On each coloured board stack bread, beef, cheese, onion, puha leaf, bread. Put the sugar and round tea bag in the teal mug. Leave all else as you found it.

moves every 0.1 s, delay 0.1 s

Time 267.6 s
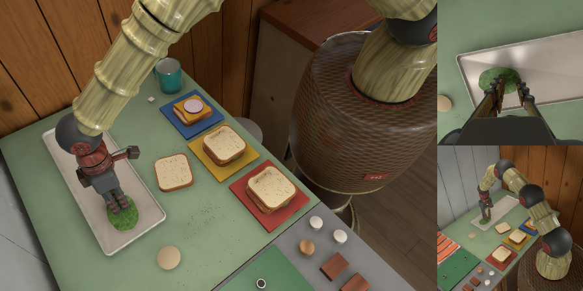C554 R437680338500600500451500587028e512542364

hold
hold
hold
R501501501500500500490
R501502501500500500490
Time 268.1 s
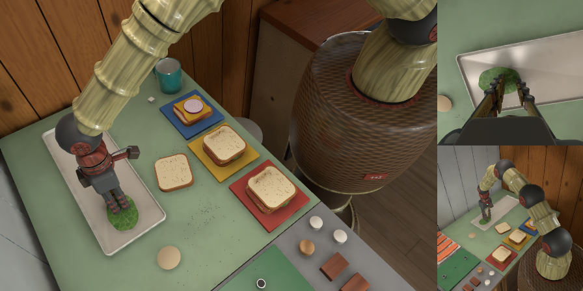C554 R437680338501600500451500587028e512542364

R502502501500500501490
hold
hold
R501503501500500500490
R501502502500500500490
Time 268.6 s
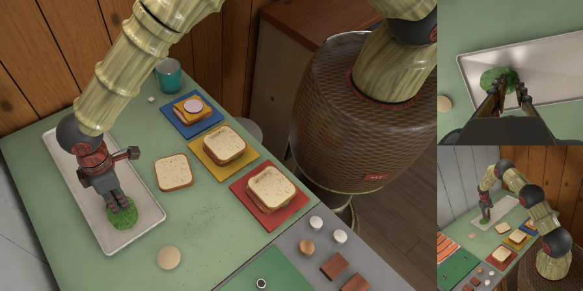C554 R437681338500600500451500587019e512542364

R501502502500500500491
R502502502500500500491
R502501501500500500494
hold
hold
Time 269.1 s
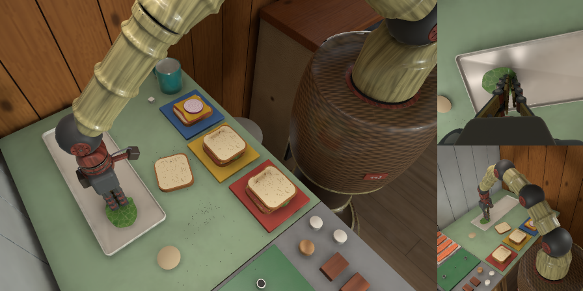C554 R437681338500600500451500587003e511542364

hold
hold
hold
hold
hold
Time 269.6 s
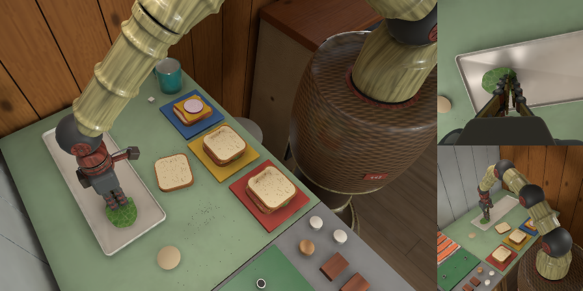C554 R437681338500600500451500587003e511542364

hold
hold
hold
R503496501
R503491500
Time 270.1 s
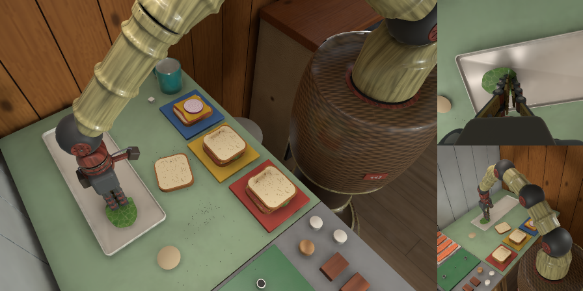C554 R437681338500600500451500587003e512542364

R503481498
R503471497
R505461496
R506455497
R512455507499499499500
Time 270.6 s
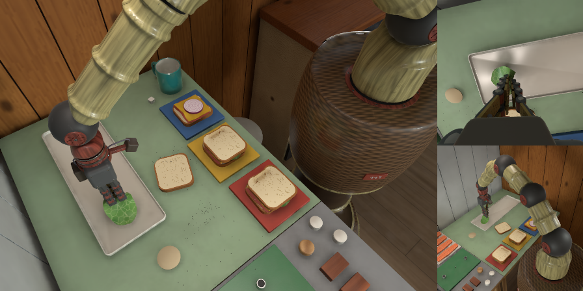C554 R439667336500600500451500587003e517532364

R517458520498498498500
R523464532496498497500
R525467539496498497500
R529474544496498496500
R530479546495498496500
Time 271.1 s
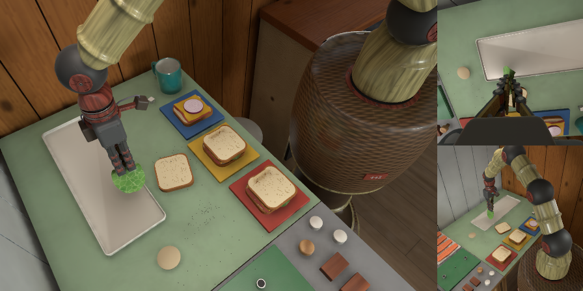C554 R449649351503600494448507585003e526514376

R531487547495498496500
R531493548495498496500
R532498549495497496500
R531499549495497496500
R532500549496498496500
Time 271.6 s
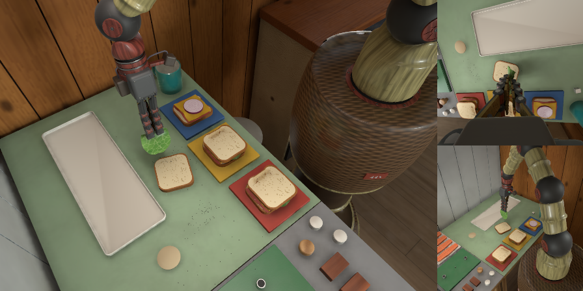C554 R465646375510598485445518582003e533505391

R532502548496498496500
R532504548495497496500
R532507548495497496500
R530509546496498496500
R528511542497498496500
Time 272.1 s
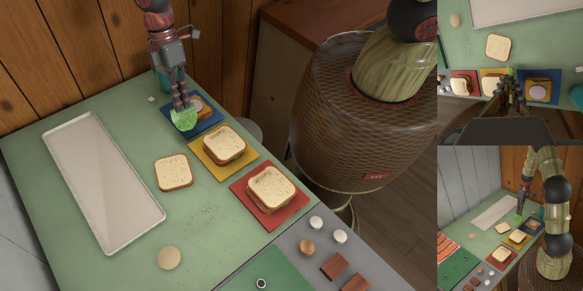C554 R480649398517596476444529577003e537503406

R523510534497498497500
R519508527498498498500
R513505518499499498500
R509503510
R504501504
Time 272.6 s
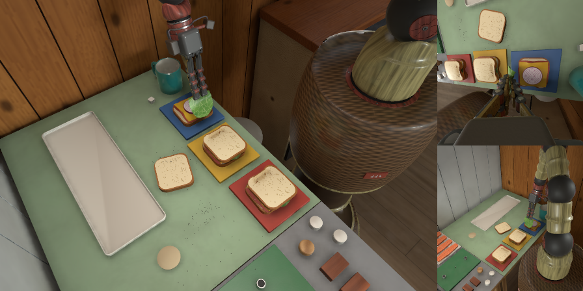C554 R488653411521594473443534575003e537505414

hold
Re492499502
hold
hold
hold
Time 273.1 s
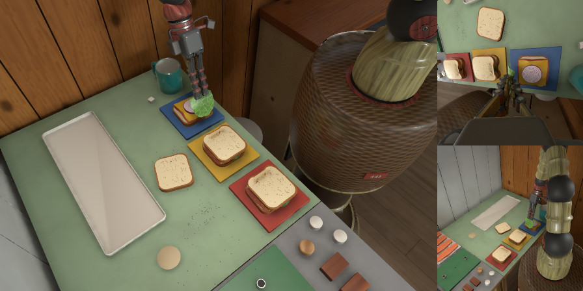C554 R488653411521594473443534575003e536505415

hold
hold
R502499498
hold
R501499498
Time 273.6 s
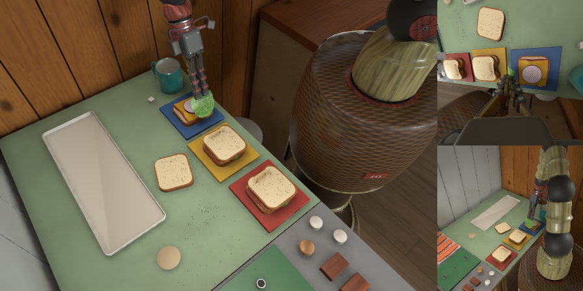C554 R488654411521594473443534575003e536505414

hold
hold
hold
hold
hold
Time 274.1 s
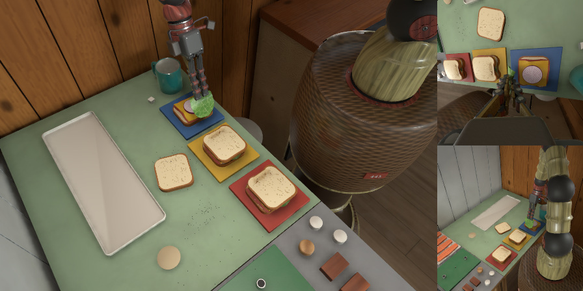C554 R488654411521594473443534575003e536505414

R501499500
R500502501
R498506504
R493510510
R489512515
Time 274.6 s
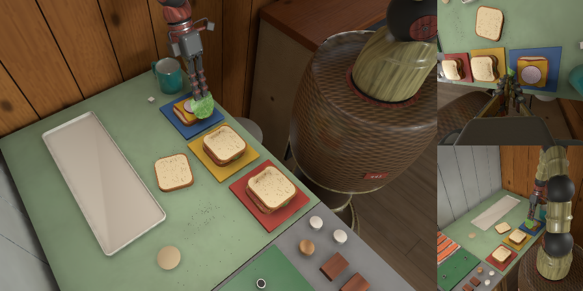C554 R486657414521594473443534575003e534507416

R487512517501499502500
R489511516503499503500
R492508512506500504500
R494507508508500506500
R496507506508500507500
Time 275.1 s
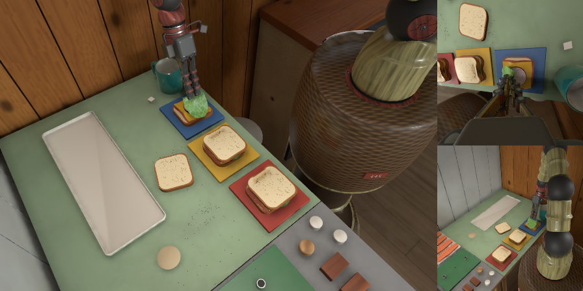C554 R481663420515597481441525577003e531511418

R497508506508500507500
R497509505509500506500
R496509504509500507500
R497510504509500507500
R499510503508500506500
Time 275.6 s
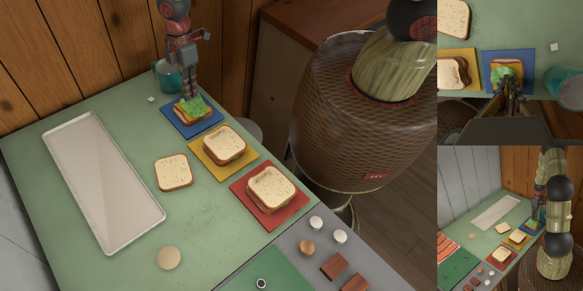C554 R479668423505600493439508579003e531511414

R499507502506500505500
R499504501504500503527
R500500501
R499497502
R499495502
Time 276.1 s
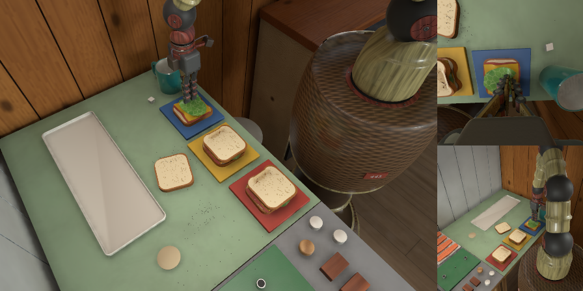C554 R478670424500600499439501579004e531511413

R499497502
R500498502
R499499502
hold
hold
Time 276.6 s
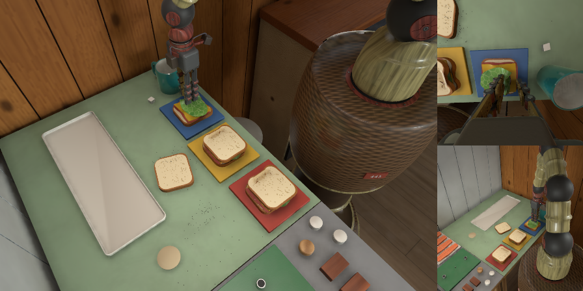C554 R477669425501600499439501579030e531511414

R501498500
hold
hold
hold
hold
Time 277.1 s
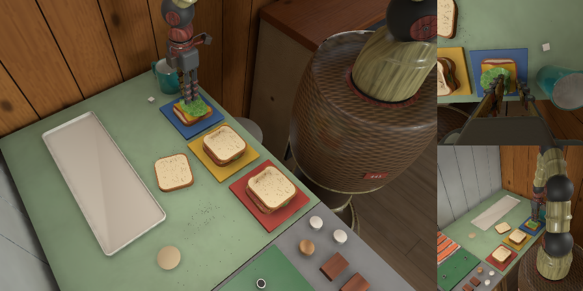C554 R477669425501600499439501579030e531511414

R500495501
R499491502
R497483505
R495478505500501500496
R493475497499502500500
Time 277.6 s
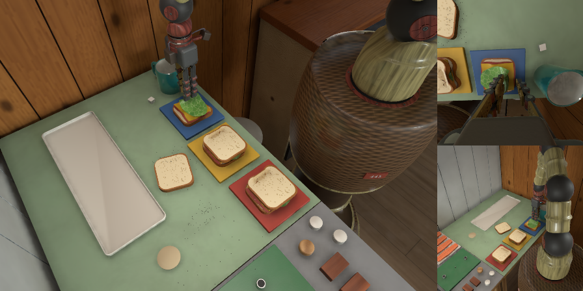C554 R476664427500600499439501579030e533508414

R492480485498503499500
R492490469496505498500
R492500456494507497500
R493505449493508496500
R492506446492508496500
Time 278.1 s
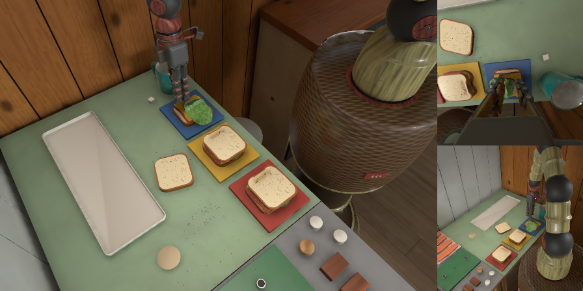C554 R472661411504600492447509585026e532508408

R492505445492508496500
R493506446492508496500
R493506449493508497500
R494505453493507497500
R495504460494506498500
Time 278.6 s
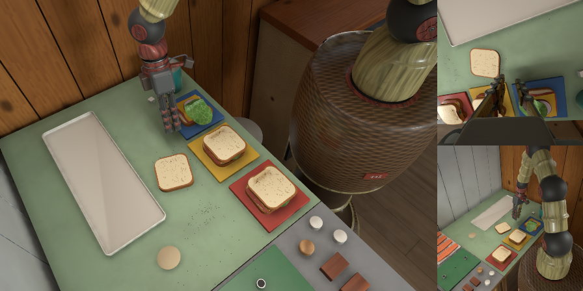C554 R467664385509598480460522589026e526513398

R497503469494505498500
R499502480496504499500
R499500489
R500499495498501500500
hold
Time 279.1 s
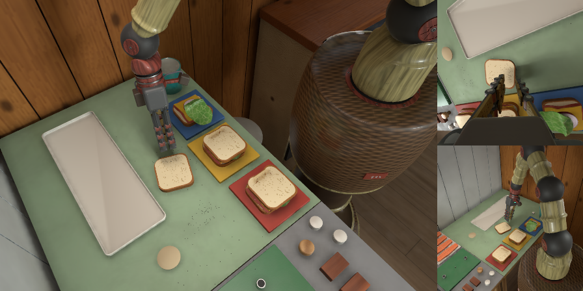C554 R466665375510596474466528590026e524516394

R501499500
hold
Re495499499
hold
hold
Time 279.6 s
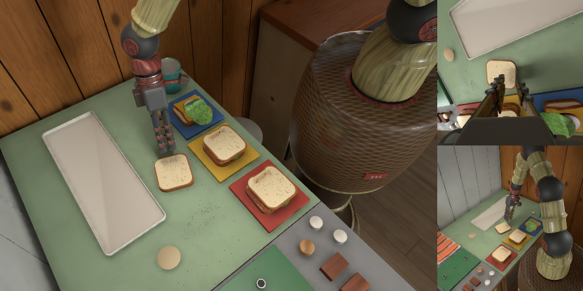C554 R466666375510596474466528590026e523516395

hold
hold
hold
R501498502
hold
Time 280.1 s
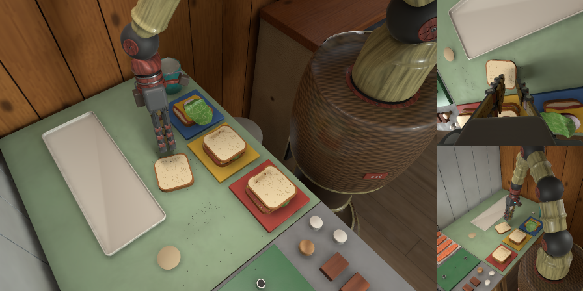C554 R466665375510596474466528590026e523516395

hold
hold
hold
hold
hold
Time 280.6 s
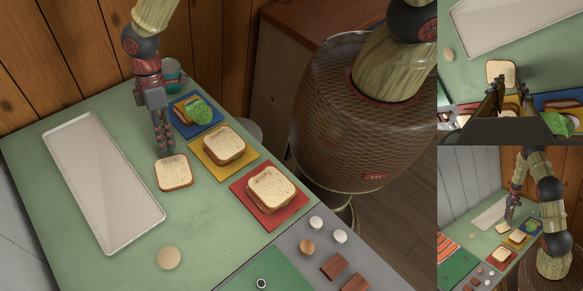C554 R466665375510596474466528590026e523516395

hold
hold
hold
hold
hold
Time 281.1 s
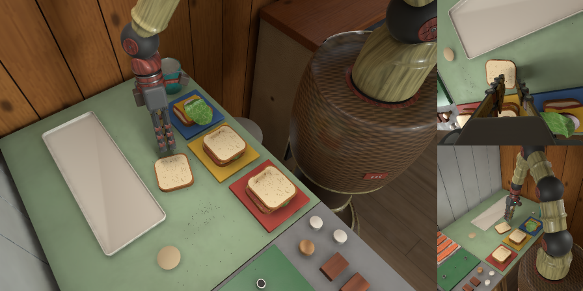C554 R466665375510596474466528590026e523516395

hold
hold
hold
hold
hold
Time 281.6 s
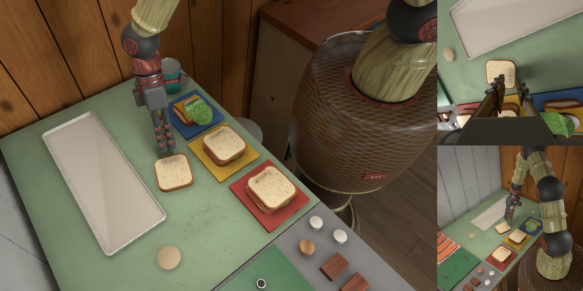C554 R466665375510596474466528590026e523516395

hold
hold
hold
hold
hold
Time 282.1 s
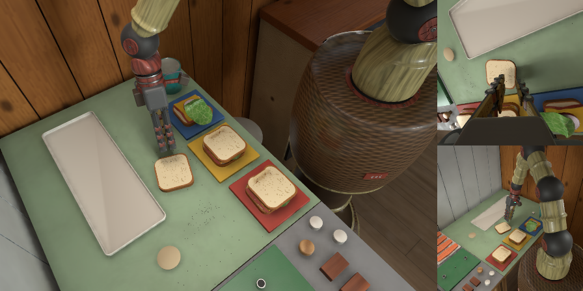C554 R466665375510596474466528590026e523516395

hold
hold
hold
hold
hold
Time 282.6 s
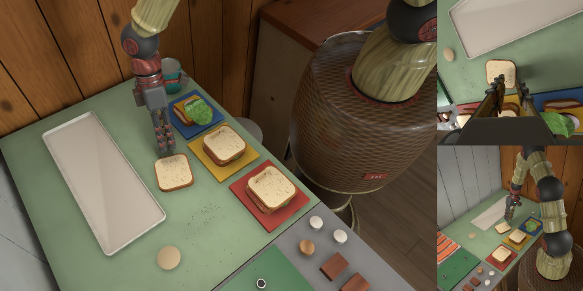C554 R466665375510596474466528590026e523516395

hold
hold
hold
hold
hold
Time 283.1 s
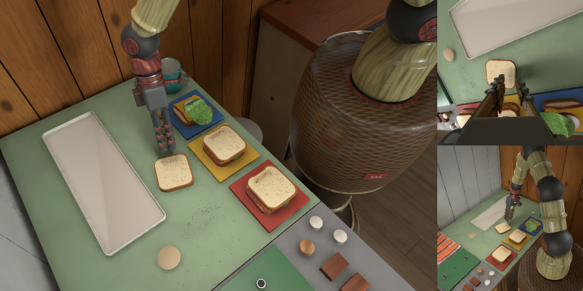C554 R466665375510596474466528590026e523516395

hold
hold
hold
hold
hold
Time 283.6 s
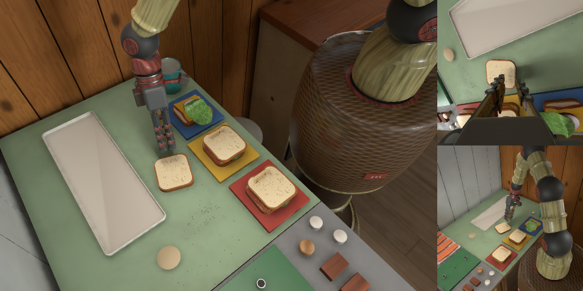C554 R466665375510596474466528590026e523516395

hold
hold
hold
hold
R501498501500500500503
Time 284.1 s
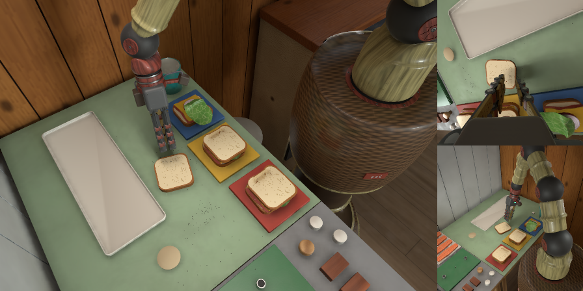C554 R466665375510596474466528590026e523516395

R502498504501499500500
R504498509502498501500
R507497517503496502500
R511496525504495503500
R514495535505492503500
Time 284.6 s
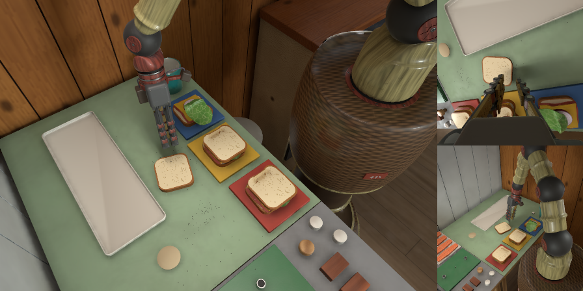C554 R468665381509597478461524589029e525514397

R517494542506490504500
R519494548508489504500
R521493551509488505500
R520493550509488505500
R518494546508489504500
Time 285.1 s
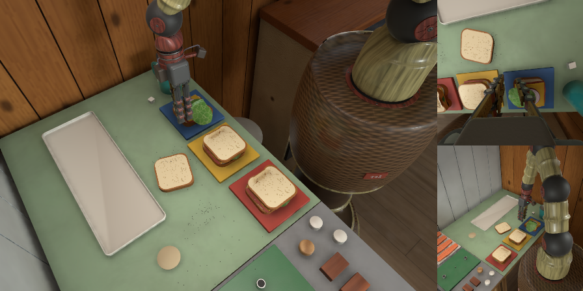C554 R477662405504600491443510582029e533507405

R515495539507491503500
R512496531506492502500
R508497520505495502500
R506498511503497501500
R503498505
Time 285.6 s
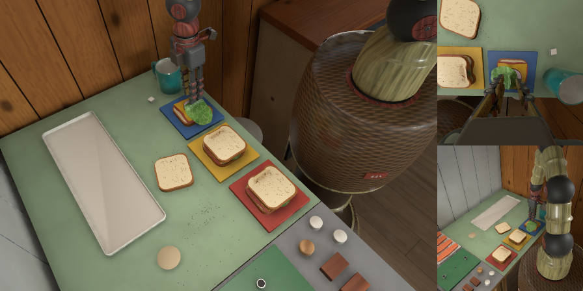C554 R482661419500600499434501575029e538504409

R502498503
hold
hold
hold
hold
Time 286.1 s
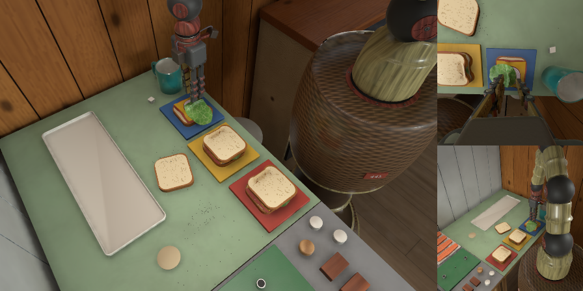C554 R483661420500600500433501575029e538504409

hold
R501498499
R501499498
hold
R501499499
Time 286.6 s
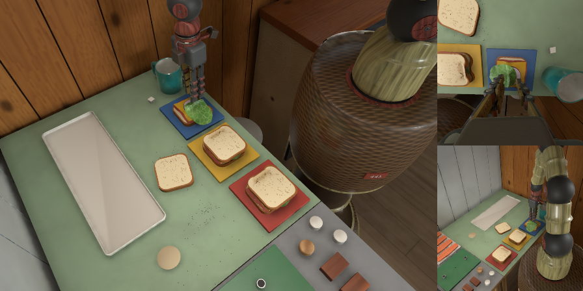C554 R483661419500600500433500575029e538504409

hold
hold
hold
hold
hold
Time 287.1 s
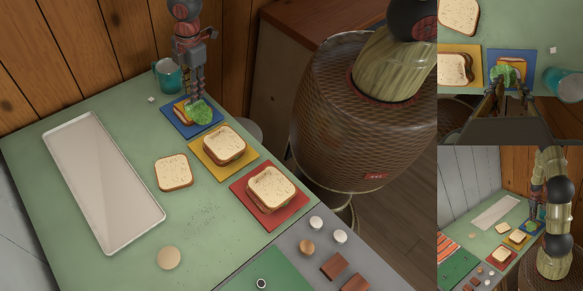C554 R483661419500600500433500575029e538504409

hold
hold
hold
hold
R501501500
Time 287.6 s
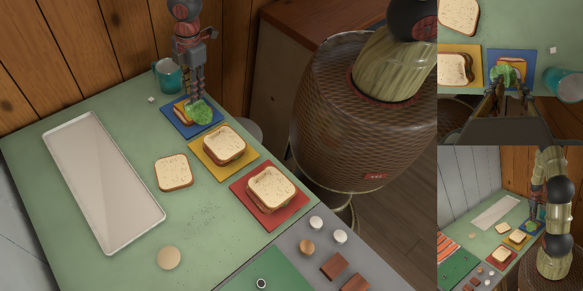C554 R483661419500600500433500575029e538504409

R501505500
R501512500
R501517500
R501519500
R501517500
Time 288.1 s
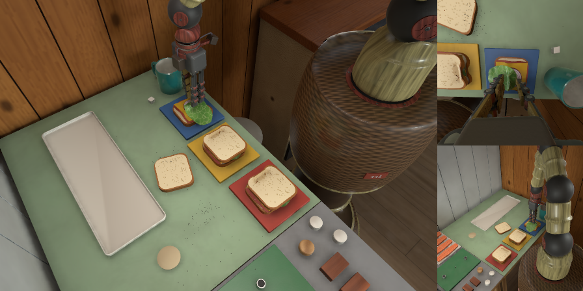C554 R482668419501600500433501575029e534508410

R501512500
R501507500500500501471
R502502499
hold
hold
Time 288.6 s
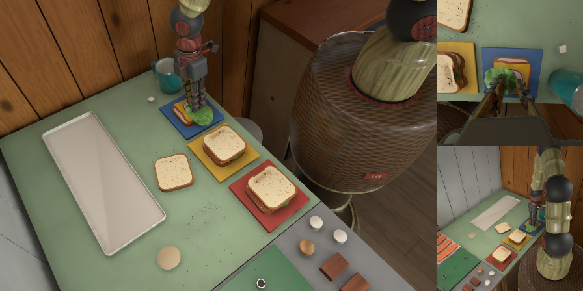C554 R483672419500600500433500575029e532510410

R501499499
hold
hold
hold
hold
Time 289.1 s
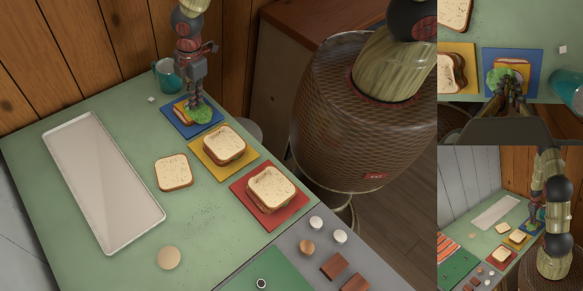C554 R483672419500600500433500575003e532511410

hold
hold
hold
hold
R499497502
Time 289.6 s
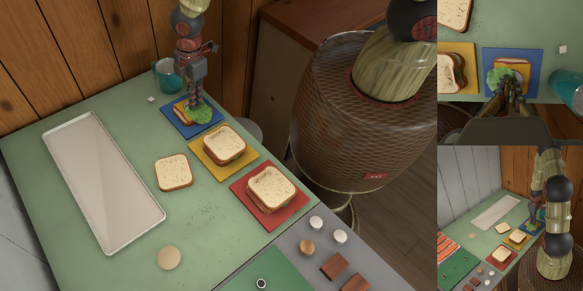C554 R483672419500600500433500575002e532511410

R497495504
R493495508
R490497510
R491499509
R494500506
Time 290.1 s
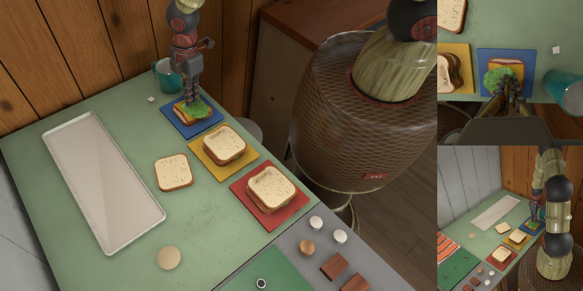C554 R479671423500600499433501575002e531512412

R498500503
hold
hold
hold
hold
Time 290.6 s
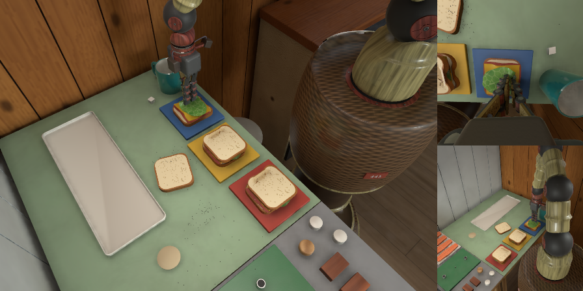C554 R478672424500600499433500575002e530512413

hold
hold
hold
hold
R500499500501500500527
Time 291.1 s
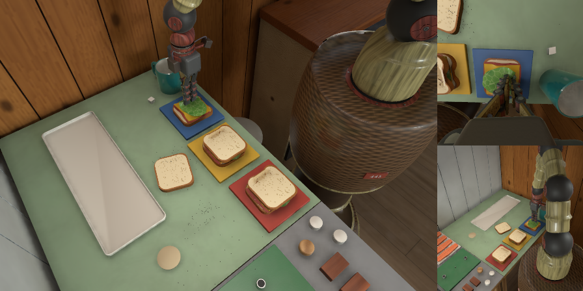C554 R478672424500600499433500575002e530512413

R500499501
R499498501
hold
R499498501
R500499501
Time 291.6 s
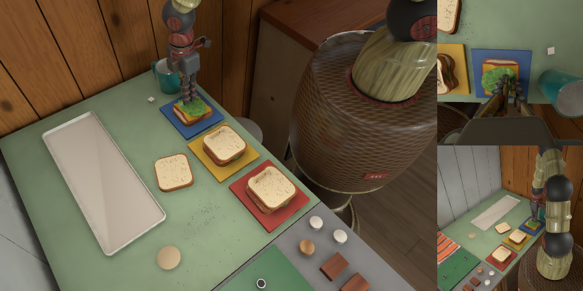C554 R477672424500600500433500575014e530512413

hold
hold
hold
hold
hold
